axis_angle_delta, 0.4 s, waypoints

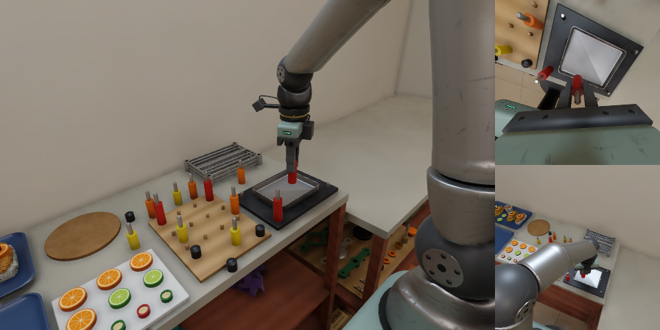R 424 -94 124, 0 1 -100, 46 -89 -1, 20. Base. Camera 0 391 471, 69 -55 -47, -65 -76 -5

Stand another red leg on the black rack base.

position: -2.7 -12.0 -0.7; rotation: -0.19 -0.01 0.98 2.6; gripper: 0.0
base: 0.0 0.0 0.0
